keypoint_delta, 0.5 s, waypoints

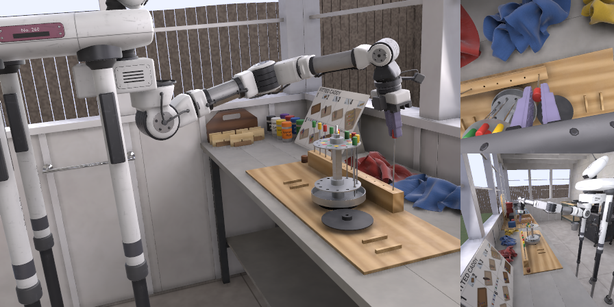R 436 294 1176, 17 98 5, 28 0 -96, 13. Base. Camera 1376, -2 26 97, 100 8 0

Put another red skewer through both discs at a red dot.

R470358525502501494500501503 B500500500
